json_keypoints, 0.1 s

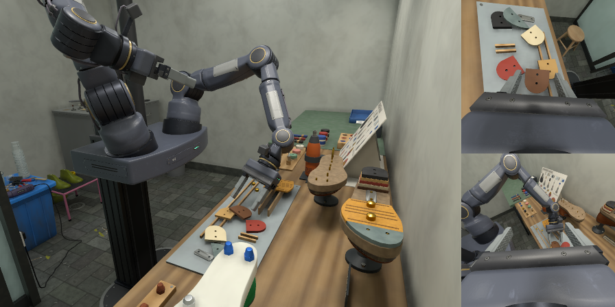R 317 -221 1203, 35 85 -41, 90 -42 -11, 110. L 441 -99 839, -33 -63 -70, -94 28 19, 69. Base. Camera 729 -788 1249, -41 85 -33, 90 43 -2
{"right": {"points": [275.2, -322.0, 1251.6, 258.5, -193.1, 1210.0, 375.4, -248.1, 1195.7]}, "left": {"points": [480.1, -23.4, 923.2, 398.8, -86.7, 847.4, 482.3, -111.9, 830.9]}, "base": [0.0, 0.0, 0.000]}

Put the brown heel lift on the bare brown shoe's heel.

{"right": {"points": [275.2, -322.7, 1251.5, 258.5, -193.8, 1209.8, 375.5, -248.8, 1195.7]}, "left": {"points": [481.2, -31.5, 912.3, 397.0, -89.8, 835.6, 479.6, -115.8, 816.1]}, "base": [-0.1, -0.1, 0.000]}
